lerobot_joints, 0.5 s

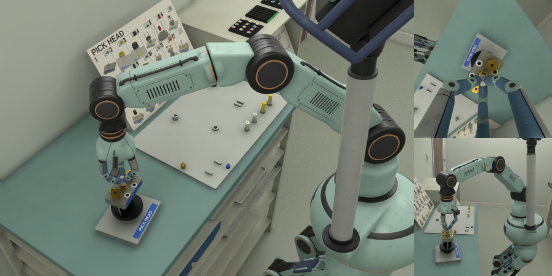R joints -54 41 57 -7 76 33, 369 503 181, -1 0 -100, 93 37 -1, 7, tips 0 -12 146, 9 6 146, -10 6 146. Torso joints 258. Base. Camera -285 889 1041, 49 -52 -70, -72 -69 1
{"j1.pos": -53.7, "j2.pos": 41.5, "j3.pos": 57.5, "j4.pos": -6.8, "j5.pos": 76.1, "j6.pos": 33.3, "grip.pos": 5, "thumb_x.pos": 0.0, "thumb_y.pos": -11.8, "thumb_z.pos": 146.1, "index_x.pos": 9.5, "index_y.pos": 5.5, "index_z.pos": 146.1, "middle_x.pos": -10.2, "middle_y.pos": 5.9, "middle_z.pos": 146.2, "t1.pos": 258.3, "forward.pos": 0.0, "left.pos": 0.0, "turn_left.pos": 0.0}

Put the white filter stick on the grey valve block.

{"j1.pos": -53.8, "j2.pos": 42.6, "j3.pos": 57.5, "j4.pos": -7.3, "j5.pos": 75.6, "j6.pos": 35.6, "grip.pos": 0, "thumb_x.pos": 0.0, "thumb_y.pos": -4.3, "thumb_z.pos": 142.3, "index_x.pos": 0.5, "index_y.pos": -1.5, "index_z.pos": 141.1, "middle_x.pos": -0.2, "middle_y.pos": 0.1, "middle_z.pos": 140.6, "t1.pos": 258.3, "forward.pos": 0.1, "left.pos": -0.2, "turn_left.pos": 0.0}
